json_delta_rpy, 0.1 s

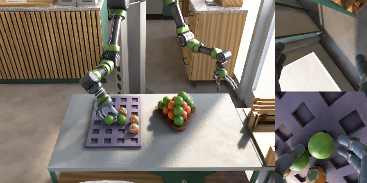R 535 -631 807, 16 6 -99, -93 -34 -17, 61, tips 0 -40 145, 12 39 147, -12 38 147. L 687 221 704, 57 0 -82, -82 0 -57, 126, tips 0 75 145, 12 -74 147, -12 -74 147. Camera 1500 -1181 1781, -64 50 -59, 62 79 -1

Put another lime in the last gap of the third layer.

{"right": {"thumb": {"thumb_x": 0.0, "thumb_y": 1.7, "thumb_z": 0.0}, "index": {"index_x": 0.0, "index_y": -2.2, "index_z": 0.0}, "middle": {"middle_x": 0.0, "middle_y": -2.7, "middle_z": 0.0}}}
